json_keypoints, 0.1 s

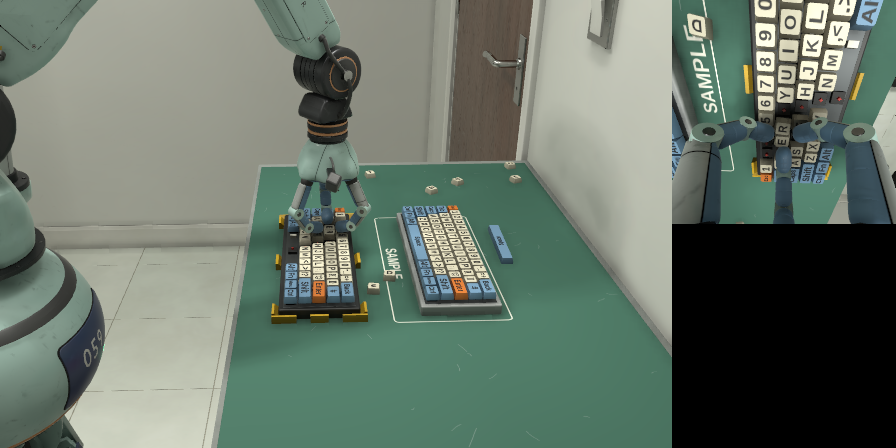R 401 264 42, 0 0 -100, -90 44 0, 22, tips 0 -21 132, 17 10 132, -16 9 132. Base. Camera 379 -752 540, 3 90 -43, 100 -4 0
{"arm": {"points": [401.5, 264.1, 161.6, 420.5, 255.0, 41.6, 382.5, 273.8, 41.7], "thumb": [0.0, -20.5, 132.4], "index": [16.7, 9.8, 132.2], "middle": [-15.6, 8.6, 131.7]}, "base": [0.0, 0.0, 0.000]}

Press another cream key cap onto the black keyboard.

{"arm": {"points": [401.7, 264.2, 161.7, 420.2, 255.4, 41.7, 383.1, 273.7, 41.7], "thumb": [0.0, -17.5, 132.4], "index": [14.9, 8.9, 132.3], "middle": [-14.7, 8.7, 132.8]}, "base": [0.1, 0.0, 0.000]}
